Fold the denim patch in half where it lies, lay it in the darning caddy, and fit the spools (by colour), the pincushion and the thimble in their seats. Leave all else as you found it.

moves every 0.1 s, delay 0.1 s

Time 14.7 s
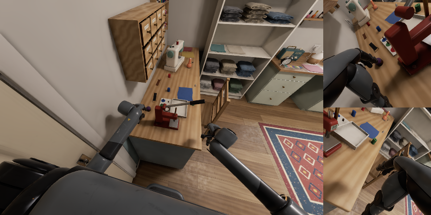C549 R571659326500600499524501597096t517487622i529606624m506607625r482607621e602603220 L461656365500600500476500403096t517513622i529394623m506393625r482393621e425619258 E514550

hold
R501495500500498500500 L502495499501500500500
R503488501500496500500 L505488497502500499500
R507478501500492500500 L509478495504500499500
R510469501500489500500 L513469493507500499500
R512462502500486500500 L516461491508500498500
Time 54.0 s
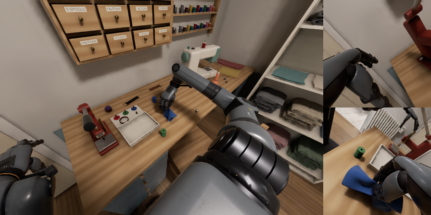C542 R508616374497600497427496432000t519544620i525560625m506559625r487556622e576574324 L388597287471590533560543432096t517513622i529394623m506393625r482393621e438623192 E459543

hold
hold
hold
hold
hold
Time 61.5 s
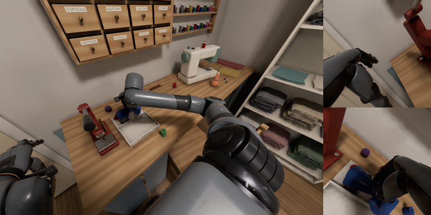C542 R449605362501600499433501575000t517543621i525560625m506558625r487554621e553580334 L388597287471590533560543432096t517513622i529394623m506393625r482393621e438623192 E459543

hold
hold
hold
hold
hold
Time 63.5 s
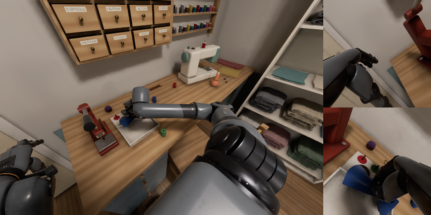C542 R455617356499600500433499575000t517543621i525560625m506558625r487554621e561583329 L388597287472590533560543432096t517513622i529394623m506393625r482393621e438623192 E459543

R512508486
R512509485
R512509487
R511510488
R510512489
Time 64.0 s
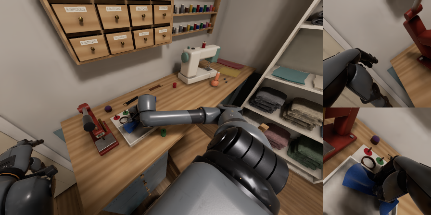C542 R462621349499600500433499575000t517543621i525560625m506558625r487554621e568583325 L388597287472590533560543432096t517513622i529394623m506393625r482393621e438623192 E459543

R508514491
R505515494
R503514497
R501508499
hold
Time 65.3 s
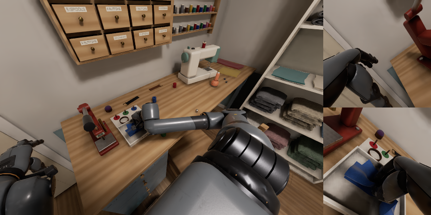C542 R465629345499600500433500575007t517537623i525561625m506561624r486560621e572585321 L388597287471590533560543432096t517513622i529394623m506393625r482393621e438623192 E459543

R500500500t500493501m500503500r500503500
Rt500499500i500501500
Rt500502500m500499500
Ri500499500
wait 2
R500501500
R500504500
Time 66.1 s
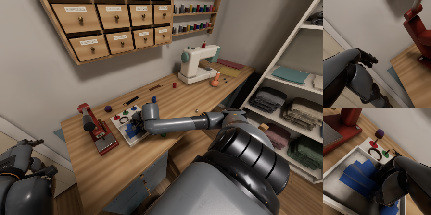C542 R465629345499600500433500575020t517528624i525565625m506565625r486565621e572586321 L388597287471590533560543432096t517513622i529394623m506393625r482393621e438623192 E459543

R500507500t500496500i500504500m500504500r500504500
R500507500
R501508500t500496500i500505500m500505500
Rt500495500i500504500
R501507500t501491500i501508500m500507500r500504500
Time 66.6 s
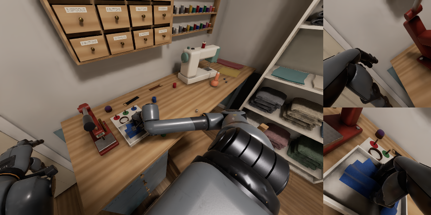C542 R464630346499600500433499574024t516527623i525568624m506569624r485569621e572586321 L388597287471590533559544432096t517513622i529394623m506393625r482393621e438623192 E459543

Rt501490500i501508500
Rt501490501i501507500m500506501
Rt501491501i500505500m500504501
Rt500496501r500499500
Rt500504500i500497500m500500501r500497500
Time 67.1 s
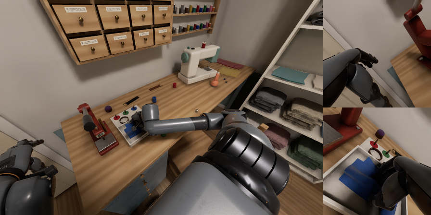C542 R464630346499600500433499574037t517521623i526576624m506574624r485573621e572586321 L388597287471590533560544432096t517513622i529394623m506393625r482393621e438623192 E459543

Rt500511499i499493500m500497500
Rt501518496i499489499m500495499r500498500
Rt501516496m500495499
Rt501507499m500496500r500497500
R502507499500500499500t500498501i500498500r500496500
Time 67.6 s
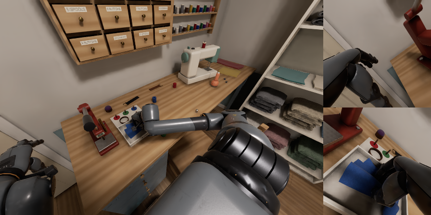C542 R464630346499600501433498574014t518538620i525567623m506570623r485570621e572586321 L388597287471590533560543432096t517513622i529394623m506393625r482393621e438623192 E459543

Rt500495503i500500501m500500501
R502507499499500499500t499492502i500503501m500503501r500501500
Rt499486502i501507501m500506501r499507500
R502507499t499482502i501509501m500508501r499510500
Rt499482502i501510501m500507501
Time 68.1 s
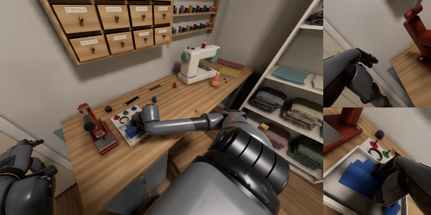C542 R464630346498600502433498574023t517531622i526569624m506571624r485571621e572586321 L388596287471590533559544432096t517513622i529394623m506393625r482393621e438623192 E459543

Rt499483502i501508501m500506501
Rt499485502
Rt500486501i500504500m500504501
R502508500t500485501i500504500m500504501r500502500
Rt500483500i501506500m500506500r500504500
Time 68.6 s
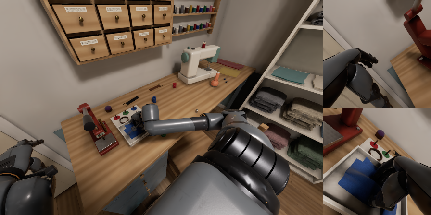C542 R464630346499600501433498574043t517519623i526579625m506578625r485576621e572586321 L388597287471590533560544432096t517513622i529394623m506393625r482393621e438623192 E459543

Rt500483500m500507500
R502507499
hold
Rt500503500i500499500m500499500r500497500
Rt501514499i500494500m500496500
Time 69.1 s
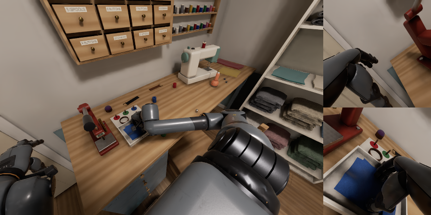C542 R464630346499600501433499574057t517509623i527583625m506583624r484580621e572586321 L388597287471590533560543432096t517513622i529394623m506393625r482393621e438623192 E459543

Rt501524497i499489499m500493499
R502507500t502526496i499487499m500493499
Rt501516497m500493499r500496500
Rt500504500m500494500r501493500
Rt500498501m500495500r501492500
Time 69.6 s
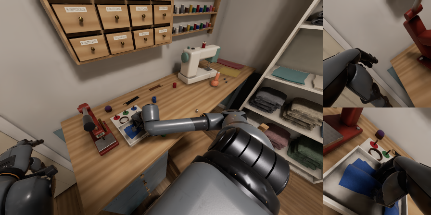C542 R464630345498600501433498574022t518535620i526573624m506574623r485575621e573586321 L388597287471590533560543432096t517513622i529394623m506393625r482393621e438623192 E459543

Rt499496502i500497500m500497501
Rt499496502r500496500
Rt499495501i500498500r500497500
Rt500495501i500499500
R501507500t499491502i500502501m500503501r500503500
R501507501i500501500m500502500r500505500
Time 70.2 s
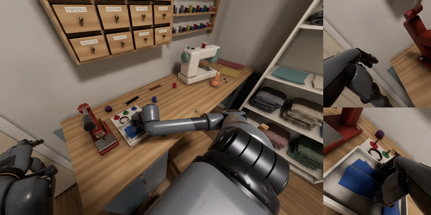C542 R464630345498600502433498574023t517531622i526571624m506571624r486567621e573586321 L388597287471590533560543432096t517513622i529394623m506393625r482393621e438623192 E459543

R501507501t499485502i501507501m500508501r499511500
R500508502t500490501i500502500m500502500r500504500
Rt499483501i501507500m500507501r499507500
R501508501t500477500i501513500m500512500r499509500
Rt500470499i502520499m500520500r499514500
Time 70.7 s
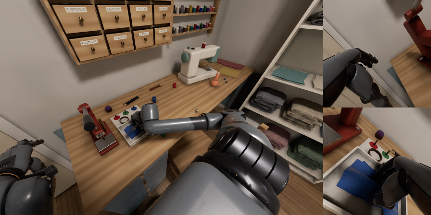C542 R464630346499600501433498574034t517524623i526574624m506575624r485576621e572586321 L388597287471590533560544432096t517513622i529394623m506393625r482393621e438623192 E459543

Rt500472498i502518499m500519499
Rt500477498i501512499m500513499
Ri500501500
Rt500504501i499493501m500499501r500496500
Rt501520501i499486501m500493501
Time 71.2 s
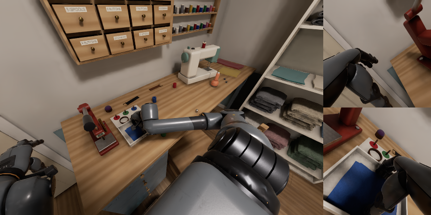C542 R464630347499600501433499574084t517495622i528597624m506594623r484589621e571586321 L388597287471590533560543432096t517513622i529394623m506393625r482393621e438623192 E459543

Rt501534500i499482501m500489501
Rt502538498i499483500m500488500
Rt502528497i499488499m500490500r500496500
Rt502514497i499492498m500490499r501490500
Rt500502499i500494499m500490500r501486500
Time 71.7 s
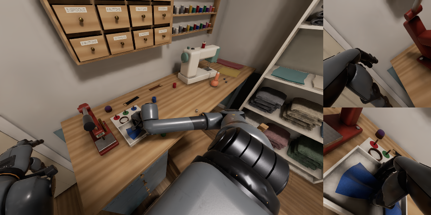C542 R464630346499600501433499574034t517528622i526574625m506583624r484584621e571586322 L388596287471590533559544432096t517513622i529394623m506393625r482393621e438623192 E459543

Rt500496501i500497500r501489500
Rt499495502i500500501r501493500
Ri500500501m500496501r500496500
Rt499495502r500497500
Rr500497500
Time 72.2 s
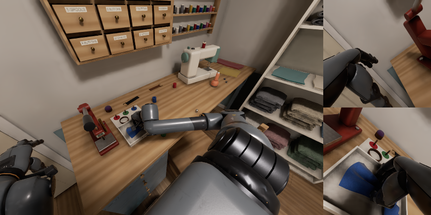C542 R464630347498600502433498574026t518529622i526570625m506573624r486568621e572587321 L388597287471590533560544432096t517513622i529394623m506393625r482393621e438623192 E459543

Ri500499500m500497500r500497500
Rt499495501i500499500m500498500r500499500
R501507499t499488502i501506501m500504501r499507501
R501507500t499478502i501516501m500514501r498519501
Rt500474501i502520500m500518501r498523500
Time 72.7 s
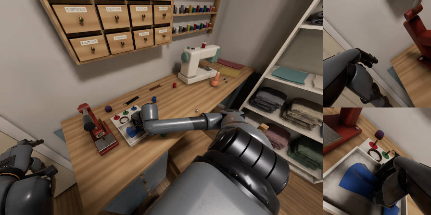C542 R463630347499600501433498574030t517527623i526573625m506574624r485571622e571587321 L388597287471590533560544432096t517513622i529394623m506393625r482393621e438623192 E459543

R501508500t500475500i502516499m500517500
R501508500499500499500t500479499i501507499m500512499r499508499
R501508500t500484498m500508499
R501508501t500489499
R501507501
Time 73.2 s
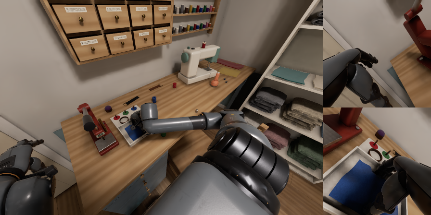C542 R463630347499600501433499574078t517498623i528591625m506593623r483591621e571587322 L388597287471590533560544432096t517513622i529394623m506393625r482393621e438623192 E459543

R501506501t500501501i500499500m500501501r500498500
Rt500505501m500499501r500495500
Rt500506501
R501506500m500499501
hold
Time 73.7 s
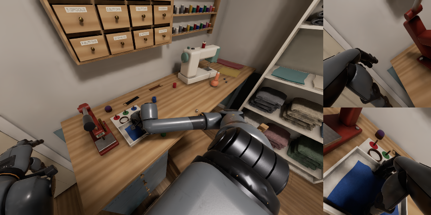C542 R463630347499600501433499574078t516497623i528591625m506593624r484587621e570587322 L388596287471590533559544432096t517513622i529394623m506393625r482393621e438623192 E459543

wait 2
R500497501
R501493501t501503500i500501500m500500501r500503500
R500484500t500499500i500503500m500502500r499507500
R501476499i500504500m500503500r499508500
R501471500t500498500
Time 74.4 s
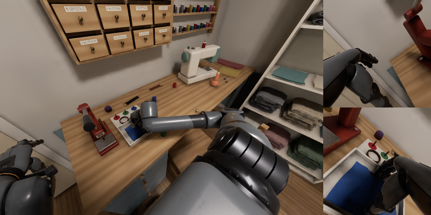C543 R463627347500600500433500574075t517500624i528592625m506593625r484589621e571585322 L388597287472590533560543432096t517513622i529394623m506393625r482393621e438623192 E459543

R500472500
R499476500
R500482500r500501500
R500490500
hold
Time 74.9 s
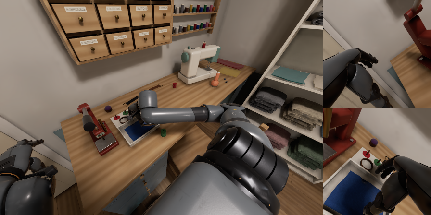C542 R463613347500600500433499574080t517498624i528594625m506595625r483595621e570581325 L388597287471590533560543432096t517513622i529394623m506393625r482393621e438623192 E459543

hold
hold
R508500503500501500500t500505500i499494500m500494500r500495500
R517500506500503500500t500511500i499489500m500489500r501490500
R528500510500505500500t500512500i499488500m500488500r501489500
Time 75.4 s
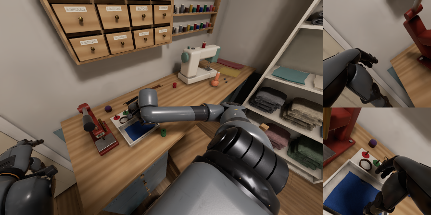C542 R465612347500600500434499575077t517500624i528593625m506594625r483594621e571580325 L388597287472590533560543432096t517513622i529394623m506393625r482393621e438623192 E459543

R537500514500507500500t500511500i499488500m500488500r501489500e533479484
R545500516500508500500t500510500i499489500m500488500r501488500e537476478
R549500518500508500500t500510500i500495500m500495500r501490500e537481471
R550500519500509500500t500498500r500495500e532490467
R551500519500509499500t500502500i500497500m500498500r500497500e527499465
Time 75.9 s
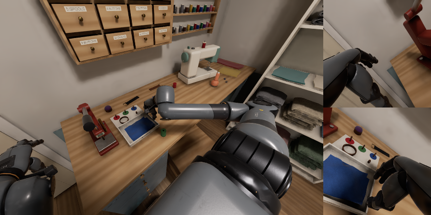C542 R485612355499600500443499582042t517517624i526575625m506575625r485576621e588571314 L388596287472590533560543432096t517513622i529394623m506393625r482393621e438623192 E459543

R551500518500509499500t500501500i500497500e522505465
R551500519500509499500t500505500
R551501519500509499500t500505499i500497499m500498499
R551501519500510499500t500502500i500500499m500499500
R551500519500510499500i500501500
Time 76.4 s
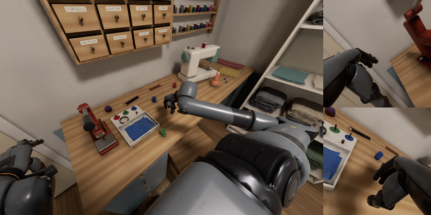C542 R515612366499600500459499591035t517521623i526572624m506573624r485573621e602574292 L388596287472590533560543432096t517513622i529394623m506393625r482393621e438623192 E459543

R551500519500509499500e508503476
R551500519500509500500e506501479
R551500519500509500500e504501483
R551500518499509499500
R549502518500509499500
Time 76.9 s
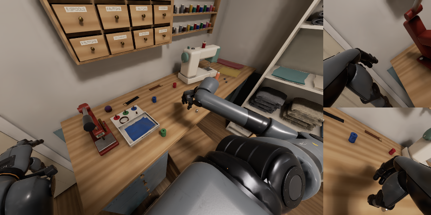C542 R540612375499600500474500596036t517520624i526573625m506573625r485573621e604575282 L388597287472590533559543432096t517513622i529394623m506393625r482393621e438623192 E459543

R542507516500508499500
R533514512500506500500
R519518507
R507519502
R501512500
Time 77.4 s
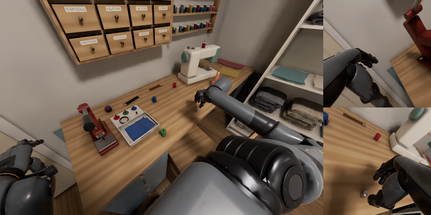C542 R560617383499600500485500599036t517520624i526573625m506573625r485573621e604577278 L388597287471590533560543432096t517513622i529394623m506393625r482393621e438623192 E459543

hold
hold
R499500499
R499501499t500504500i500498500m500497500r500496500
R499507499t500505500i500495500m500495500r500495500
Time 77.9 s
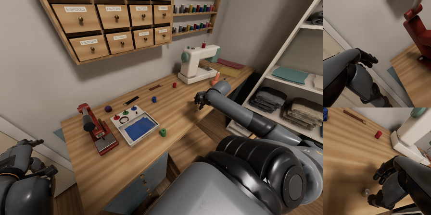C542 R560620383499600500485500599036t517520624i526573625m506573625r485573621e604578278 L388597287471590533560543432096t517513622i529394623m506393625r482393621e438623192 E459543

R499513500m500496500e499502500
R499517500500501499500t500503500i500499500m500499500e499502500
R498518499t501507498i500497499m500498499
R498516498t500501500i500499500m500499500
R498513498t500499500
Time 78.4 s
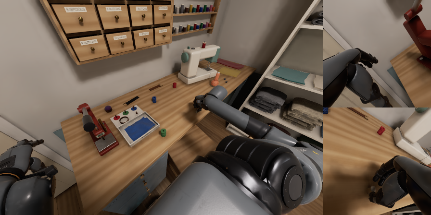C542 R559628382500600500486500599023t517528623i525568624m506568624r486568621e603580277 L388597287471590533560543432096t517513622i529394623m506393625r482393621e438623192 E459543

R499508499
Rm500501500
Rt500499500
Rt500502500i500498500m500497500r500496500
Rt500504500i500496500m500495500r501494500
Rt500504500i500496500m500495500r501494500
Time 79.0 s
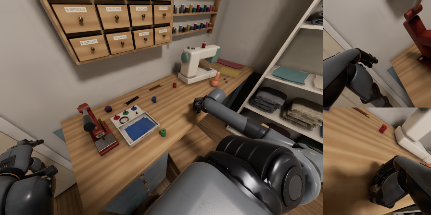C542 R559631382500600500486500599025t517526623i525568625m506568625r486567621e603581277 L388597287471590533560543432096t517513622i529394623m506393625r482393621e438623192 E459543

Rt500504500i500495500m500495500r501494500
Rt500504500i500495500m500495500r501494500
Rt500504500i500495500m500495500r501494500
Rt500504500i500495500m500495500r501494499
Rt500499500i500495500m500500499r500494499
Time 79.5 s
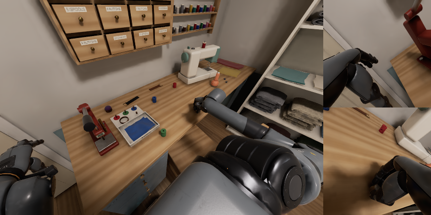C542 R559631382500600500486500599012t517532624i525560625m506560625r487557621e603581277 L388597287471590533560543432096t517513622i529394623m506393625r482393621e438623192 E459543

Rt500503499i500499499m500498499r500498500
Rt501509497i500497498m500497498
Rt501511497
Ri500497499
Rt500508498i500496499
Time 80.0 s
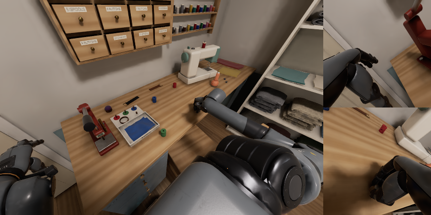C542 R559631382500600500486500599009t517533623i525559624m506559625r487553621e603581277 L388597287471590533560543432096t517513622i529394623m506393625r482393621e438623192 E459543

Rm500496499
hold
R500498500
R500490500
R500480500
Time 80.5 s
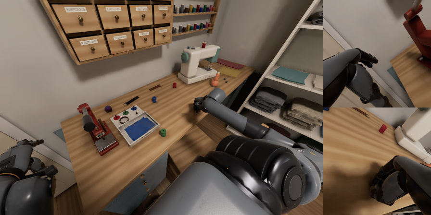C542 R559630382500600500486500599009t517534623i525559624m506559625r487553621e603581277 L388597287471590533560543432096t517513622i529394623m506393625r482393621e438623192 E459543

R498469500
R493463499
R480466499500501500500t500509498m500495498e502489512
R466473498500502500500
R456485498500502500500t501510497i500495498
